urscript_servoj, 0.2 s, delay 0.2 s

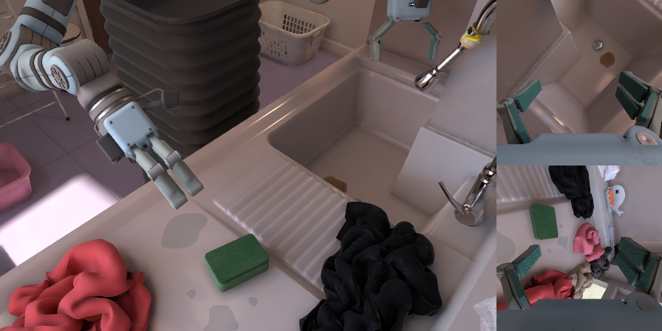R joints 18 50 95 52 -60 109, 532 -429 1033, 77 6 -63, 62 -29 73, 120. L joints 43 12 81 29 -106 138, 540 223 993, 31 -28 -91, -73 -68 -3, 120. Torso joints 411. Camera 857 -641 1457, -50 53 -69, 73 69 0
servoj([0.3128, 0.8791, 1.6597, 0.9074, -1.0548, 1.9105]) # right
rq_move(0) # right
servoj([0.7578, 0.2143, 1.4090, 0.5010, -1.8431, 2.4118]) # left
rq_move(0) # left
set_torso([0.411])

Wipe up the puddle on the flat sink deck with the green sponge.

servoj([0.3101, 0.7123, 1.5544, 0.8364, -1.0038, 2.5159]) # right
servoj([0.7581, 0.2146, 1.4076, 0.5020, -1.8427, 2.4115]) # left
